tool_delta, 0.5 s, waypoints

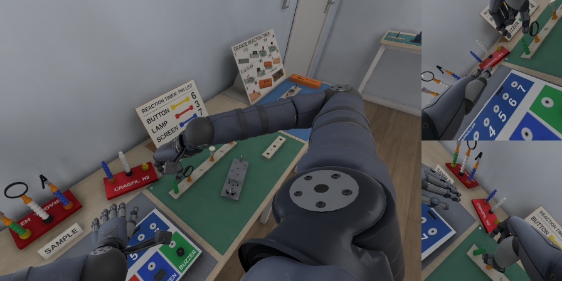R -123 500 394, 0 100 1, -89 -1 45, 22, tips 15 21 124, 15 73 126, 6 43 74, -10 40 65, -21 39 59. L -211 551 215, -5 99 9, 46 10 -88, 29, tips 56 -104 74, 26 -143 97, 4 -153 102, -18 -145 98, -40 -123 85. Base. Head -50 42. Camera 602, 0 67 74, 100 0 0

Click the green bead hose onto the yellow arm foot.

R494491508501500492501t500500500i500501500m500500500r500500501l500501499 L500500500500500500501t501500500i500500500m500500500r500500500l500500500 B500500500
